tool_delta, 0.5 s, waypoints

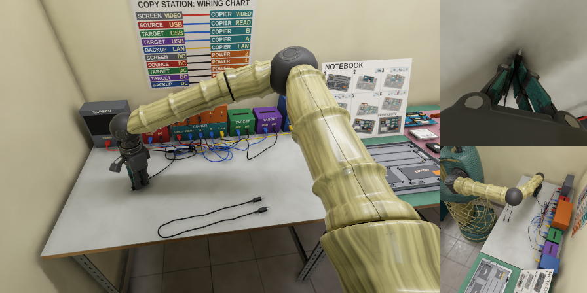R -288 593 510, -5 100 -4, -70 0 71, 11. Base. Head -18 40. Camera 1413, 0 64 77, 100 0 0

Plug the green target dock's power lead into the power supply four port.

R491497446499500511497 B500500500
